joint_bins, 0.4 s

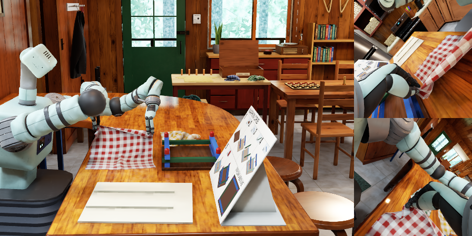R joints 116 35 -72 119 113 -58 39, 298 123 1121, 0 0 -100, 0 100 0, 0, tips 11 45 103, 18 35 103, 4 46 108. L joints 74 51 -34 91 136 -105 -1, 527 123 1106, 0 -2 -100, -3 100 -2, 0, tips 9 -35 104, 18 -40 105, 1 -42 106. Torso joints 258. Base. Camera 695 -1695 1626, -3 97 -24, 100 3 0

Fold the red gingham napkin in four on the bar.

129 123 127 123 128 128 127 0 128 128 128 128 128 128 128 128 128 126 131 128 129 128 127 127 0 128 128 128 128 128 128 128 128 128 128 128 128 128
